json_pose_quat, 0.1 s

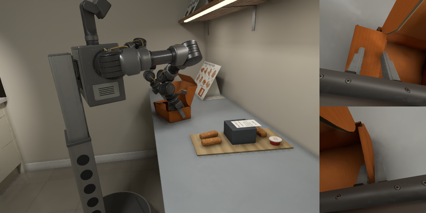R 499 -105 32, 46 -4 -89, -9 -100 0, 8. L 510 118 93, 52 -11 -85, -7 -99 8, 36. Base. Camera -138 -1092 490, 42 85 -31, 88 -46 -8
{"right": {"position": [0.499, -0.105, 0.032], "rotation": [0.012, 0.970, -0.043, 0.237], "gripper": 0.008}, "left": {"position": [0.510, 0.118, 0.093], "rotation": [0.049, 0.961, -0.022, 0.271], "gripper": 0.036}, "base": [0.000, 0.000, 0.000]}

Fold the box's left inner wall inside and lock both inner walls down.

{"right": {"position": [0.499, -0.104, 0.024], "rotation": [0.011, 0.968, -0.044, 0.246], "gripper": 0.000}, "left": {"position": [0.512, 0.128, 0.089], "rotation": [0.047, 0.963, -0.027, 0.263], "gripper": 0.076}}
